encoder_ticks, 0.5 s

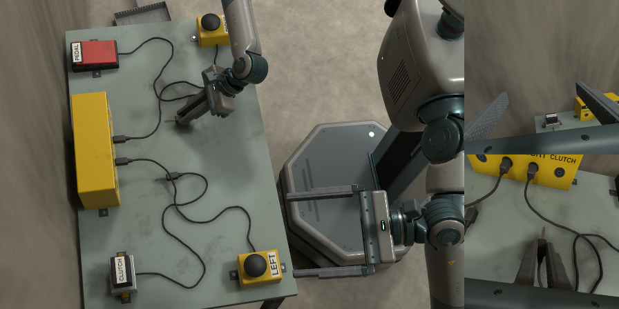R joints 85 23 -97 116 41 -84 -87, 656 -21 30, 65 7 -76, 10 -99 0, 16. L joints 34 75 29 136 73 -83 -140, 494 461 465, 98 -8 -19, -6 -100 8, 128. Torso joints 643. Base. Camera 718 761 1539, -11 -40 -91, -99 12 7
3019,2306,939,3366,2515,1095,1055,16,2431,2896,2378,3593,2884,1103,457,128,643,0,0,2048

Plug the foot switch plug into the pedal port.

3069,2211,984,3259,2593,1077,1024,8,2431,2896,2379,3593,2884,1102,456,128,643,0,0,2048
